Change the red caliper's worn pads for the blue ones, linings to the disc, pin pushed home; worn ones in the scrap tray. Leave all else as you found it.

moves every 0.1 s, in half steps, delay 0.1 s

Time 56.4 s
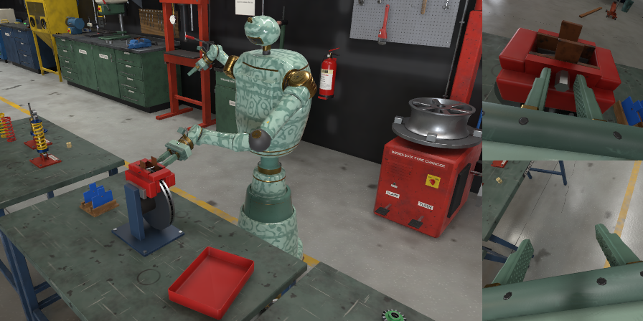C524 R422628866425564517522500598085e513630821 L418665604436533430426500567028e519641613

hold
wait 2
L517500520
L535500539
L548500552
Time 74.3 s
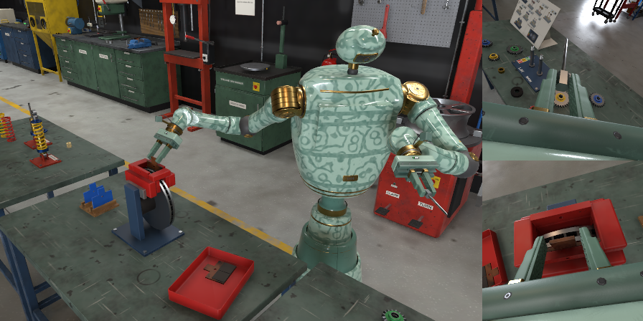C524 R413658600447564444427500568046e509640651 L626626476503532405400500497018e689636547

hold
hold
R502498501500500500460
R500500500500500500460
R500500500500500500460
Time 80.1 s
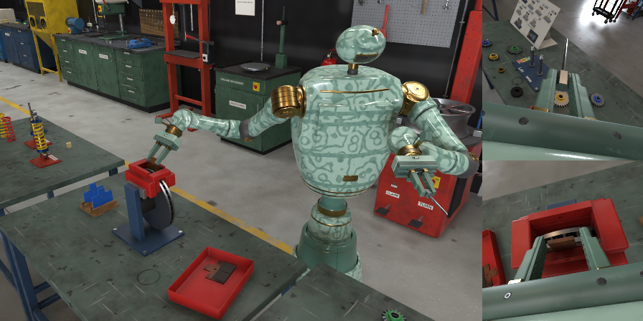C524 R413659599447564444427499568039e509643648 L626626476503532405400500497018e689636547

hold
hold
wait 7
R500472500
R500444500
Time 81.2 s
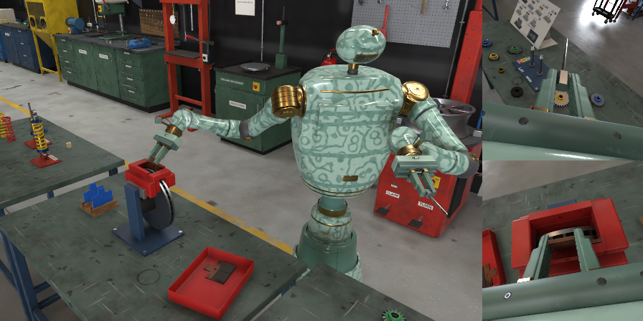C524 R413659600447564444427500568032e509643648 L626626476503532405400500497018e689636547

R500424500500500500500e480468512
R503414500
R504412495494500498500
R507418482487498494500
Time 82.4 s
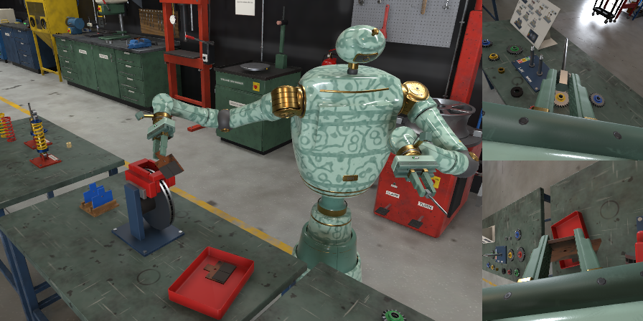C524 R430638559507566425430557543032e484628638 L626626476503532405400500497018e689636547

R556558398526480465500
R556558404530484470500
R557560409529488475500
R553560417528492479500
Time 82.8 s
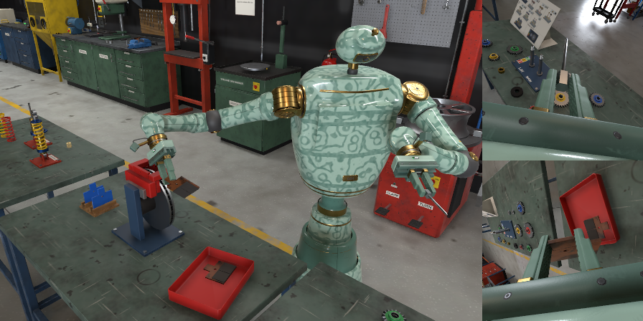C524 R442651536535574442440565547032e473624621 L626626476503533405400500497018e689636547

R548558426524496484500
R542556434520500488500
R541556438519504490500
R540554442516504493500e497506441
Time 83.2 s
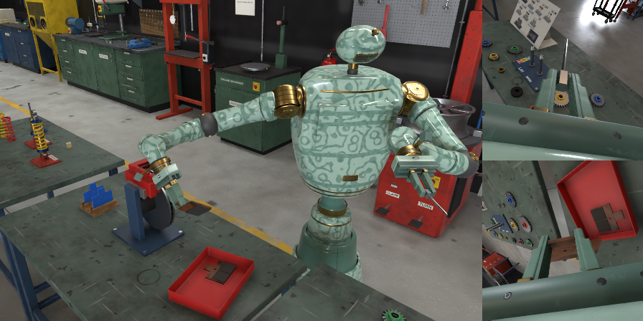C524 R453665520545578456447563557032e468622605 L626626476503533405400500497018e689636547

R536552450514504496500
R534552456513506497500
R533554460513504500500
R533554463513500503500
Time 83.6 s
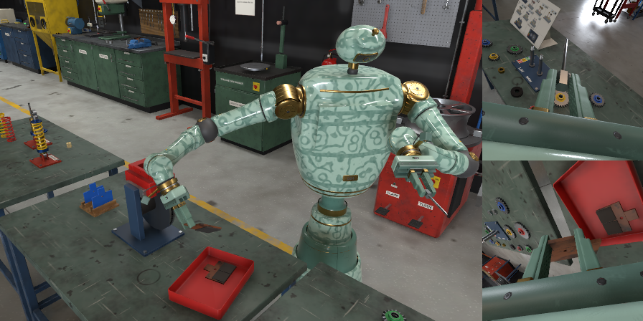C524 R461677509546581464451558565032e468623594 L626626476503533405400500497018e689636547

R531552469512496507500
R528548476511492512500
R525550482511486515500
R523550485512478520500
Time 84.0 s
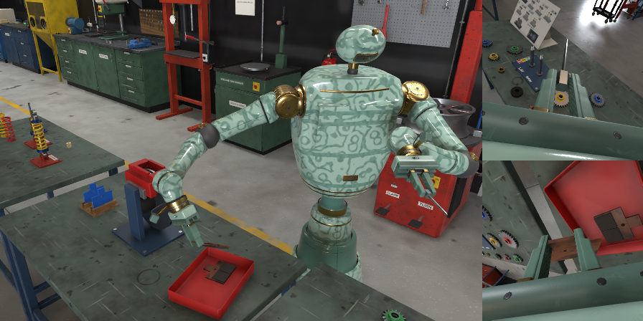C524 R468689502541587474444547568032e470625584 L626626476503533405400500497018e689636547

R520548488512468526500
R519544493511458527500
R515542497513450529500
R511538499513444529500
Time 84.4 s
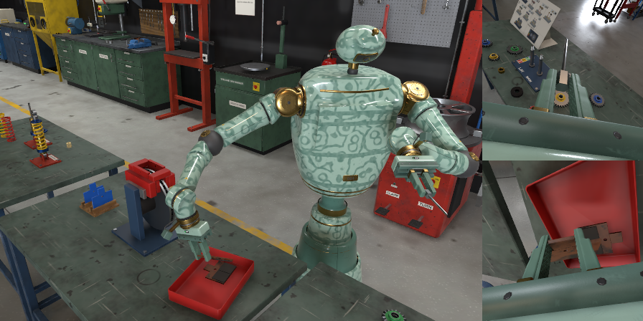C524 R472700500527596492419527552032e474628573 L626626476503533405400500497018e689636547

R510532500512442526500
R507526504511444522500
R506524505512440520500
R505522507513436519500
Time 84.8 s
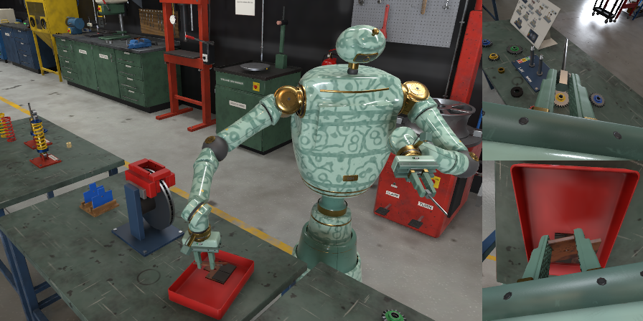C524 R474708500507599508401506513032e478629564 L626626476503533405400500497018e689636547

R503520505514434517500e519512474
R502518504517434514500
R503518505518436512500
R501514506517438511500
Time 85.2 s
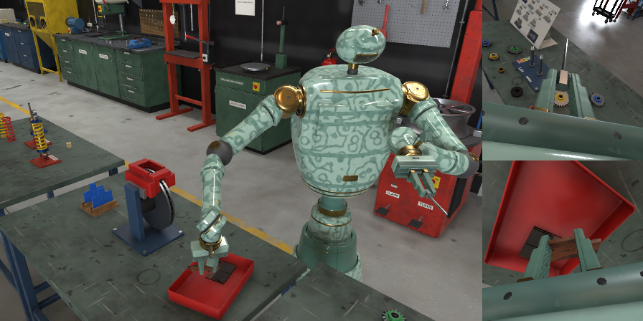C524 R474713501487598518408495462032e482631559 L626626476503533405400500497018e689636547

R502514504518436510500e509494479
R502512504518440510500e509488476
R500510503518448510500e510492482
R500508503514458509500e507494485
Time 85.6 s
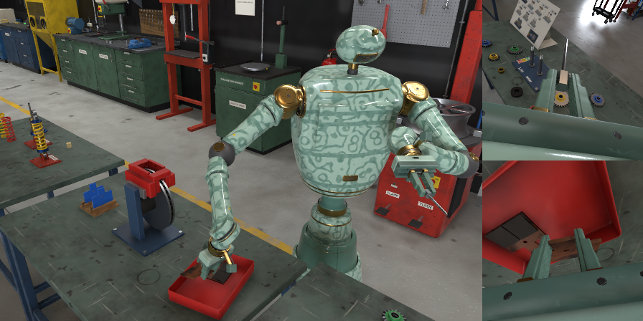C524 R474716501471593520435496424032e485631554 L626626476503532405400500497018e689636547

R502506504511468506500e505492488
R502502501507478504500
R502500501506488502500
hold
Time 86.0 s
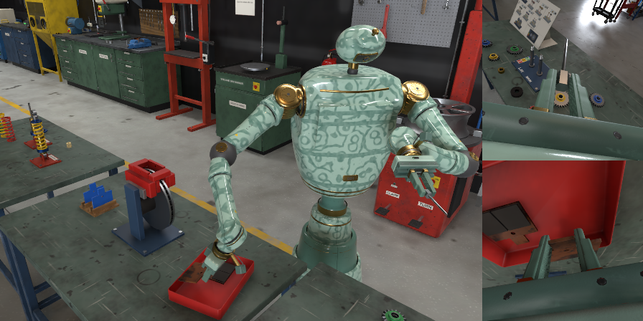C524 R474718501463591520454500411032e486629552 L626626476503532405400500497018e689636547

hold
R499496502499500502500
hold
R502496501
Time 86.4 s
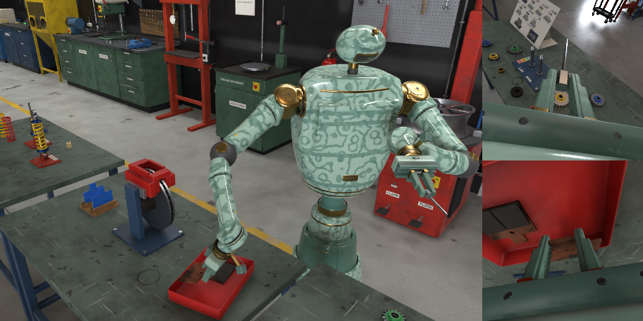C524 R474718502463591519455500411032e486629552 L626626476503533405400500497018e689636547

R503500500
R504516498
R505534497500498503500
R505544497
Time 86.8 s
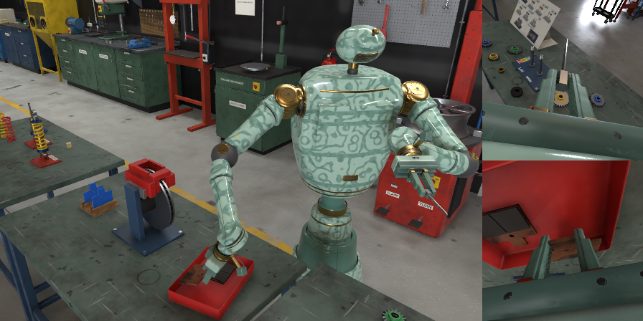C524 R475721501463591519455500411032e487631551 L626626476503533405400500497018e689636547

R507546498502498501500
R505538497e530518483
R504528495499498502518e523512485
R503512497
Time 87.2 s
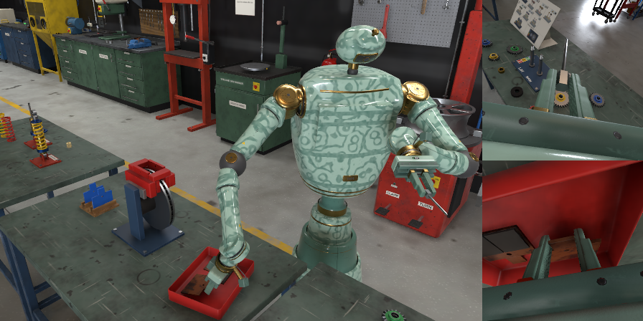C524 R476731500462591519456500410032e494636548 L626626476503533405400500497018e689636547

hold
R500500503
hold
hold
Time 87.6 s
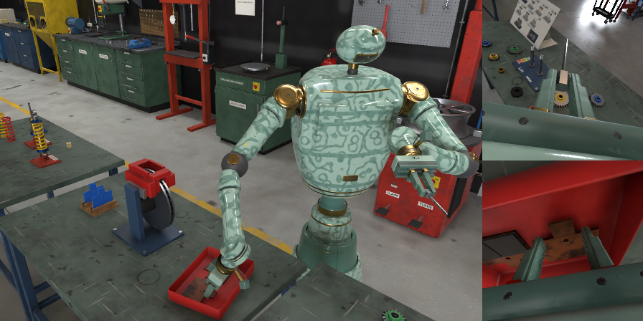C524 R476732500462591518457500410050e495637547 L626626476503532405400500497018e689636547

hold
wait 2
R500476500
R500450500501500498506
R502428501501502496500
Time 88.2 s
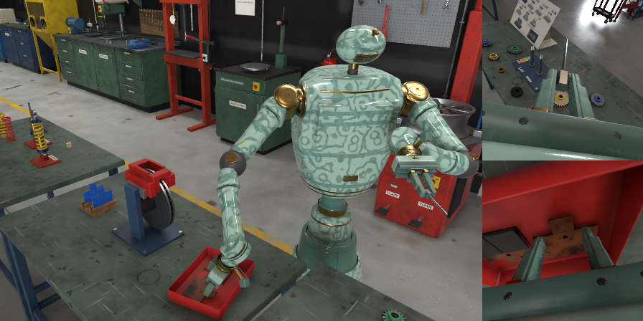C524 R476729500462590518457500410053e494636548 L626626476503533405400500497018e689636547

R504414501502504494507
R510404500502506491500
R514396496500506487507
R516390493498506483500
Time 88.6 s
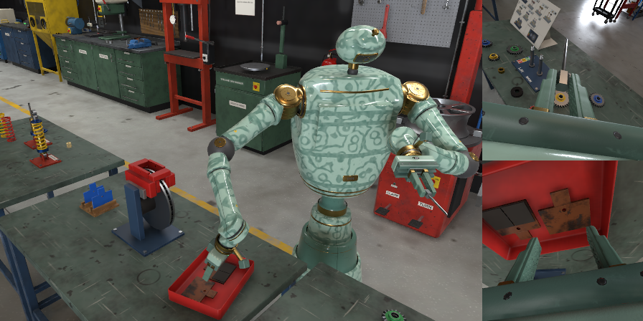C524 R477709500467592520454503411070e484625551 L626626476503532405400500497018e689636547

R519388493497506482507
R518388491495504481500
R520388491494504479506
R520388491489504478500
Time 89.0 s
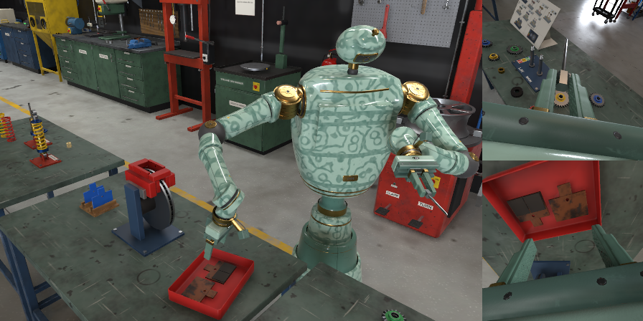C524 R481685498481597517452506413083e476613555 L626626476503532405400500497018e689636547

R520388491487504479500
R520388491485504477500
R522392492484504479500
R519406493484504482500
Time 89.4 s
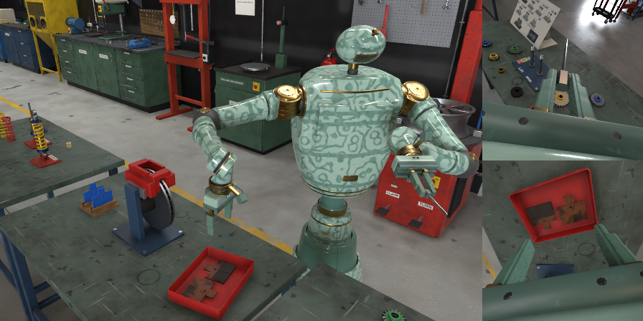C524 R486661495497600507450504413083e471604562 L626626476503532405400500497018e689636547

R515422494484502484503
R511442496488502490500
R507462498492502494500
R504482498
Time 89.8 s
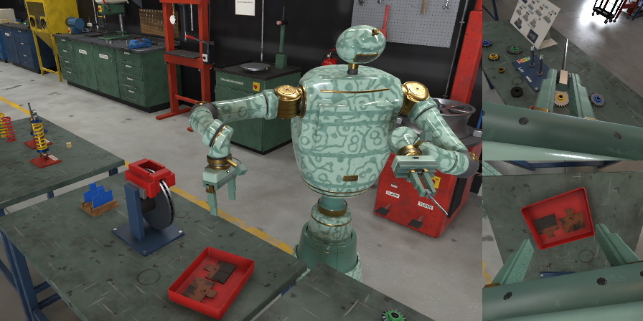C524 R489646494506600497449500414086e469599566 L626626476503532405400500497018e689636547

R501494498498500499500
R500498500
hold
hold
hold
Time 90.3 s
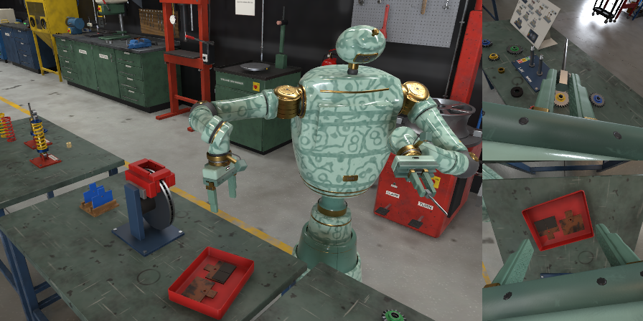C524 R489644494507600496449500414086e469599567 L626626476503532405400500497018e689636547

hold
B498498500
B496496499
B494494499
B492492499
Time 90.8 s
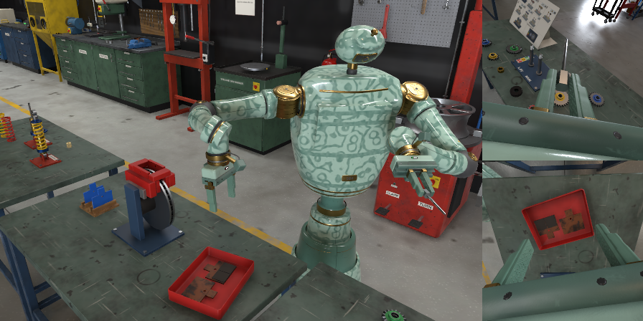C524 R488644495507600496449500414086e468599568 L625626477502533405400500498018e688636548

B490489498
B488487498
B486486498
B484484497
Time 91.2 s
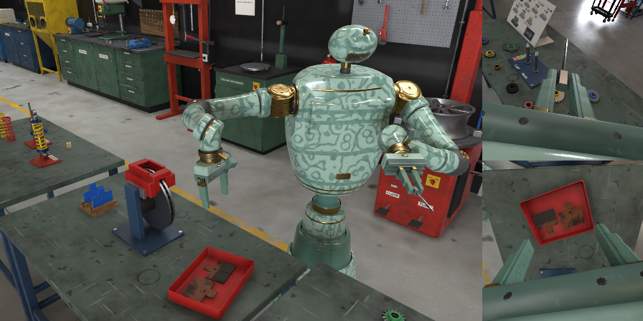C524 R481644500507600496448500414086e463599572 L619626481502533405400500498018e682636551

B482482497
B481481497
B480479497
B478477496
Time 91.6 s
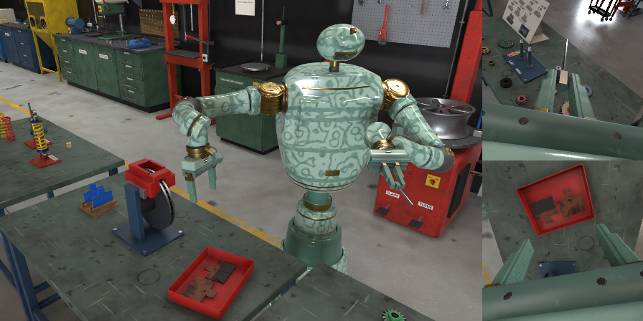C524 R471644508507600496447500415086e454599580 L609626488501532405400500499018e673636557

B476475496
B474474496
B473473496
B472471495
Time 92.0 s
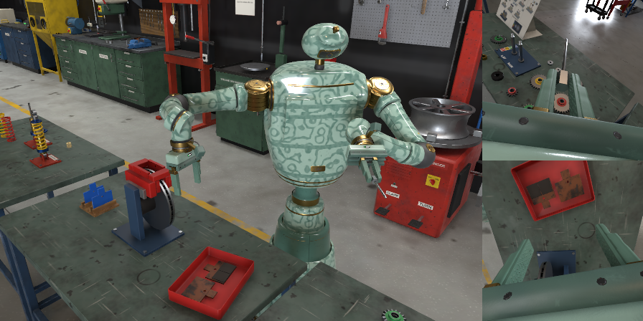C524 R458644519507600495446500416086e442599591 L595626497500533405400500500018e661636565

B471470495
B470469495
B469469495
B468467494
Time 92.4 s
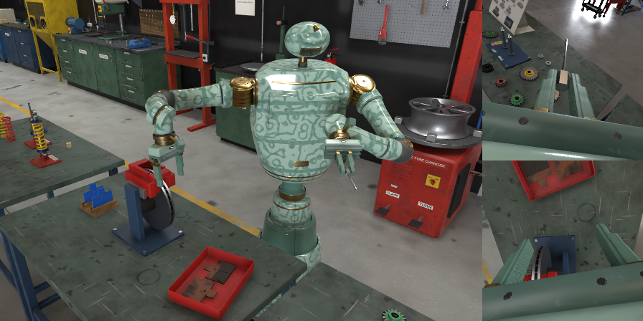C524 R442644533507600495445500416086e427599604 L578626509498532405400500502018e646636576

B467467494
B467466494
B467466495
B466465495
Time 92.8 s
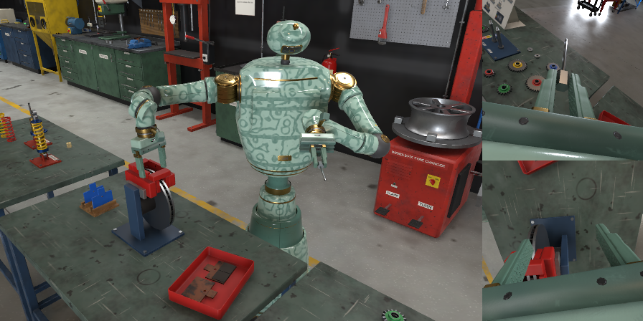C524 R424644548507600495444500417086e411599620 L560626522497532405400500504018e629636588

B466465494
B466465494
B466466494
B466466494
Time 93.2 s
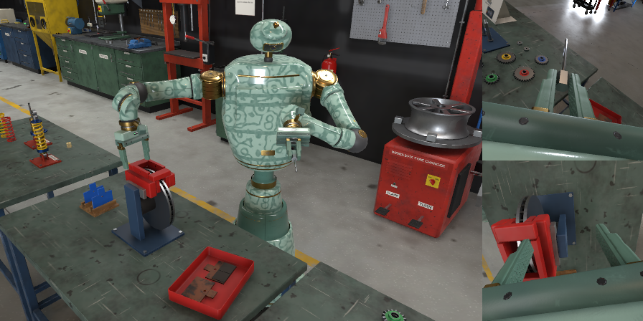C524 R406644565507600495442500418086e394599637 L542626536495532406400500505018e612636600

B466466494
B467466495
B468467495
B468467495
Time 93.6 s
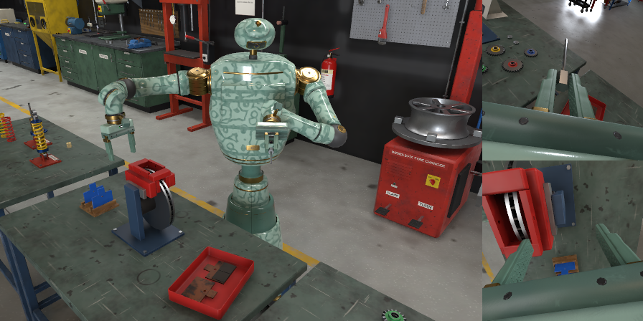C524 R389644581507600495441500419086e378599653 L524626550494532406400500507018e595636613

B468468495
B470469495
B471471495
B472472495
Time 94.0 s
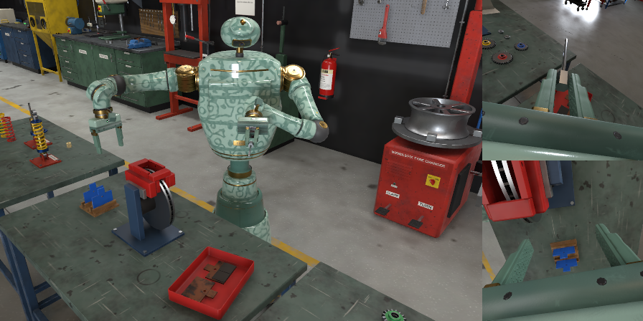C524 R373644597507600495440500420086e363599669 L508626564492532406400500508018e580636626

B473473495
B475474496
B477476496
B478477496
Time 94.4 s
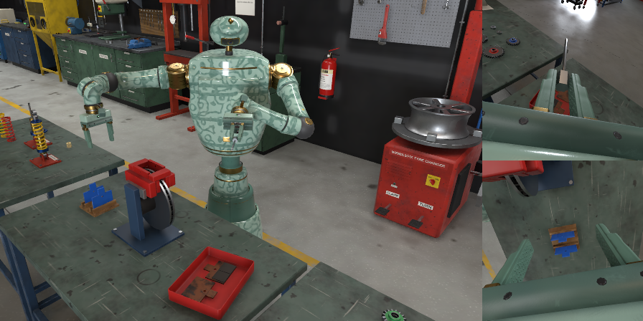C524 R360644610507600495439500421086e351599683 L494626575491532406400500510018e567636636

B479479497
B480480497
B483482497
B485484497
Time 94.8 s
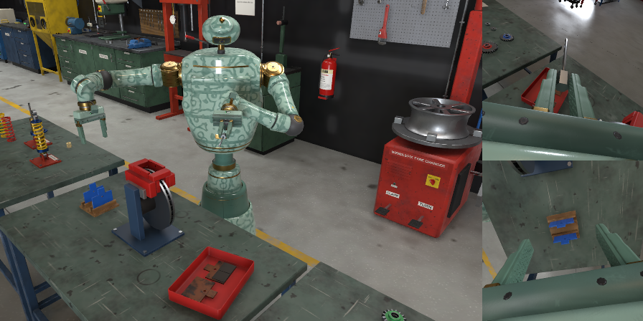C524 R350644620507600495438500422086e341599694 L484626584490532406401500511018e557636645

B486486498
B488488498
B490490498
B492492499
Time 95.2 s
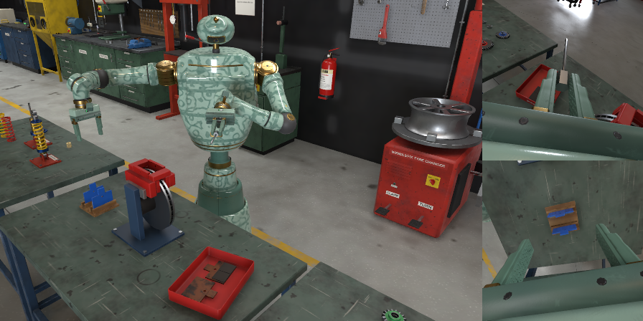C524 R344644627507600495437500422086e335599701 L477626590489532406401500512018e550636650

B495494499
B497496499
hold
hold
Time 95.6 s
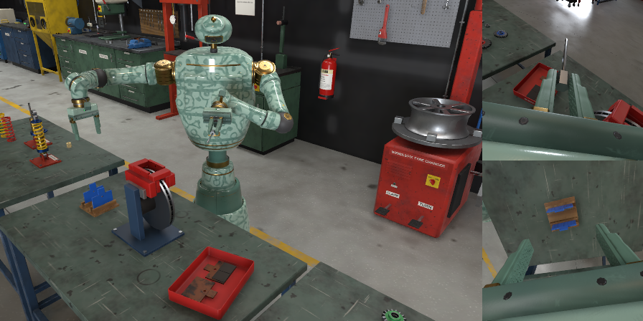C524 R341644629507600495437500422086e332599704 L475626592489533406401500512018e547636653

hold
R495524512494494501500
R490552525490488500500
R489576532485492493500
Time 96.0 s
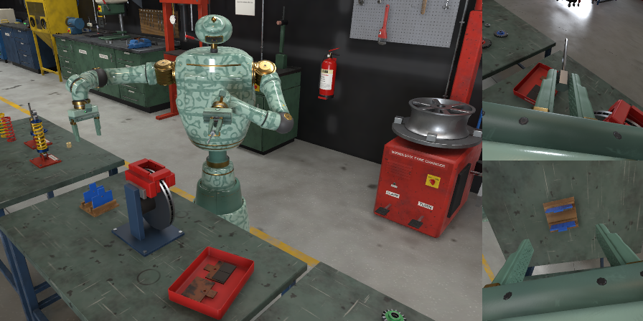C524 R341648631506599492439498420086e332599706 L475626591489533406401500512018e547636653

R493594528480498489500
R499608517483506486500
R506618508490512484500
R509624502500512490500
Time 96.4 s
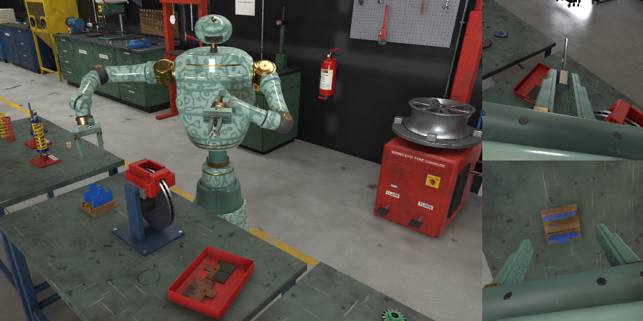C524 R340670636515597481438494421086e330598717 L475626592489532406401500512018e547636653

R508622499508508499500
R508606499515504507500
R507590501517500514500
R506566499514496514500
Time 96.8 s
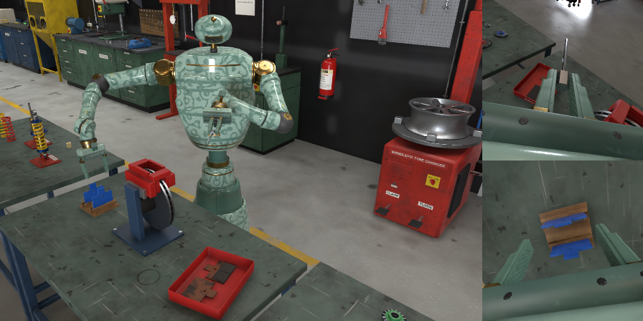C524 R341695636513598488435499424086e332607709 L475626592489533406401500512018e547636653

R503542500511496512500
R500520500
hold
hold
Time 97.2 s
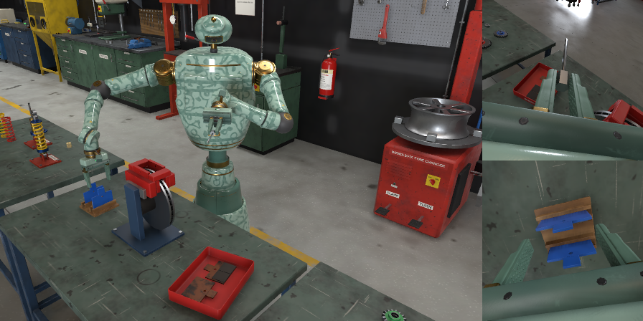C524 R342703635507600494436500423086e334613702 L475626592489533406401500512018e547636653

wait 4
R502498501
hold
hold
hold
R500516500500500500486
R501534498500500500470
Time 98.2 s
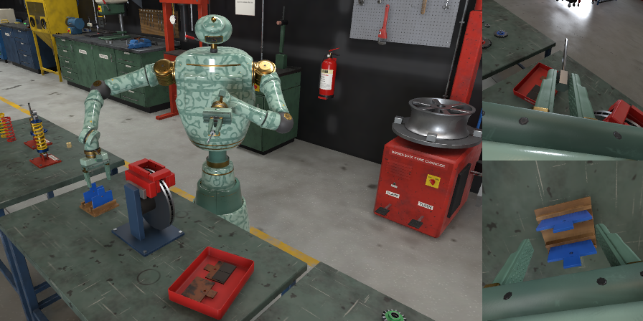C524 R342703635507600494436500423086e334613702 L475626592489532406401500512018e547636653

R503542497
R503542497502500501491e511516480
R503534497
R501526498
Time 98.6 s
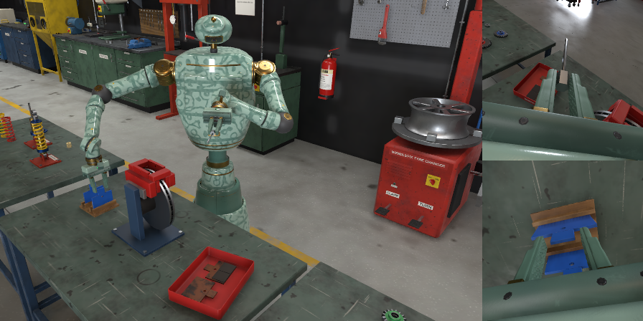C524 R342713635507600495436500423047e336617699 L475626592489533406401500512018e547636653

R502514501
hold
R500500500
R500500500500500500460
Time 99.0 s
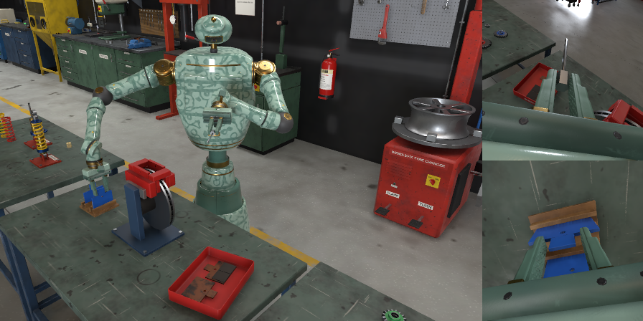C524 R342715635506600495436500423047e337619697 L475626592489532406401500512018e547636653

R502500501500500500460
R500498500499500502469
hold
hold
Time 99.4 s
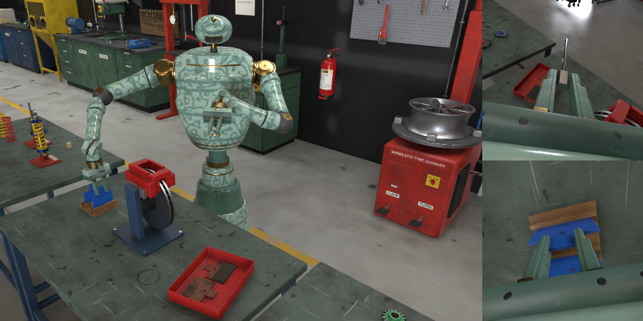C524 R343715635506600495436500423032e337619697 L475626592489532406401500512018e547636653

hold
R500474500
R500448500
R502430501501504498500
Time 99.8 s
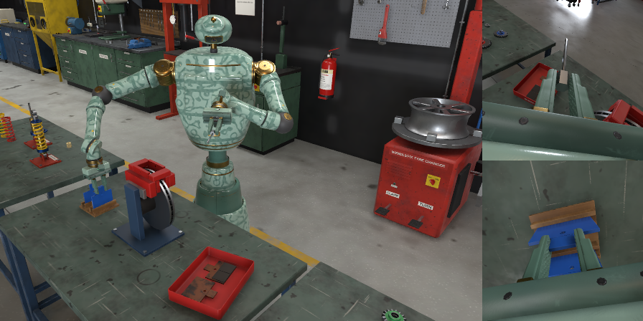C524 R342712635506600495436500423032e337618698 L475626592489533406401500512018e547636653

R506418499501510498500
R513404490503522497500
R521392481505534497500
R530390473505542497500
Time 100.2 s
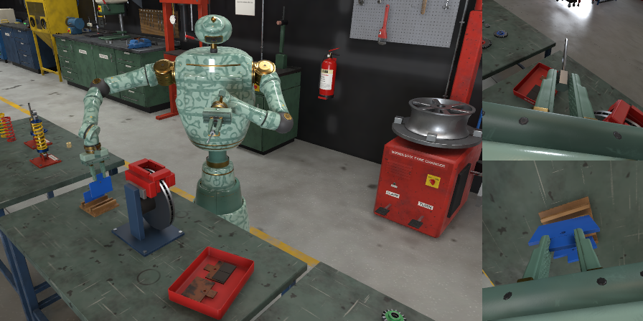C524 R344694633507600496427502431032e334610702 L475626592489532406401500512018e547636653

R536392465503544497500
R543392460503546497500
R549392460503546497500
R552396460503546497500
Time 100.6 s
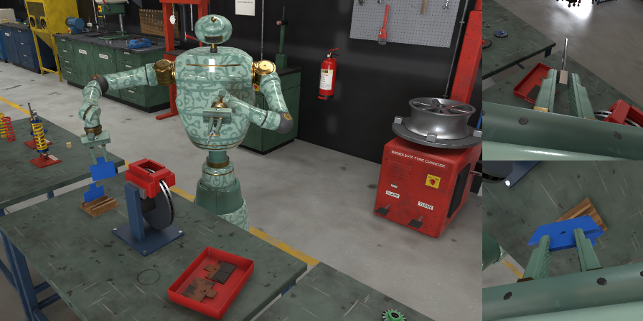C524 R352671626508600497409506459032e334606699 L475626592489532406401500512018e547636653

R556398458501544496500
R560402459501544496500
R564408460504544495500
R573416456505546497500
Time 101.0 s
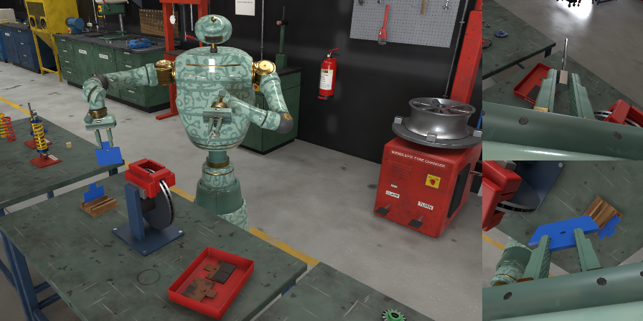C524 R364649617509600496401509492032e337602689 L475626592489532406401500512018e547636653

R581424453506548499500
R587442448505550504500
R591460446506552508500
R596480447505552512500
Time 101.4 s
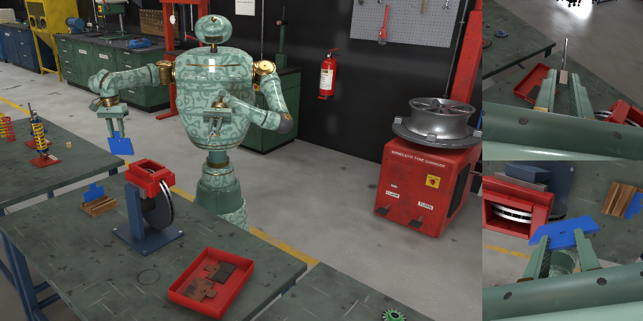C524 R382635606507600498405507529032e347598673 L475626592489533406401500512018e547636653

R593496450504550517500
R583508457502542517500e579482438
R566512467499534517500e569484454
R548512477499524514500e555486468
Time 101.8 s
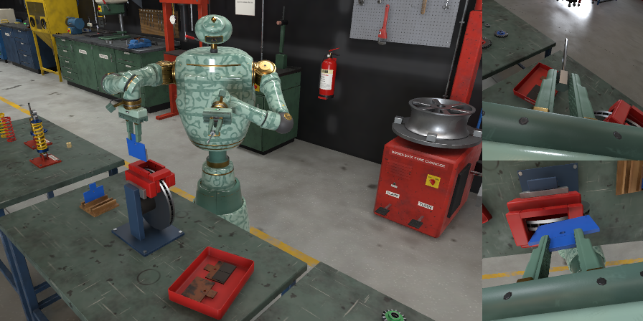C524 R401635595494600501420495560032e364594657 L475626591489533406401500512018e547636653

R531510484500516510500e539486481
R514504493e518490491
hold
R499496502
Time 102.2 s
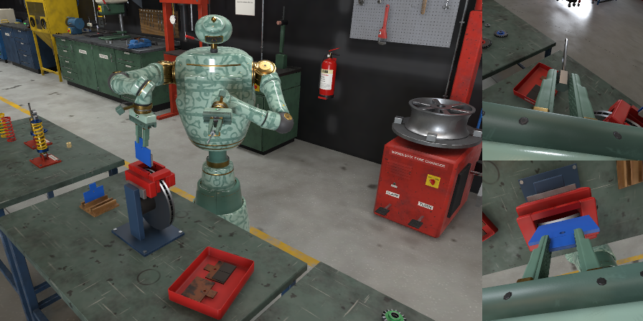C524 R407638592488599501428490568032e373592652 L475626592489533406401500512018e547636653

hold
R502498501
R501506493
R500516487500498500500
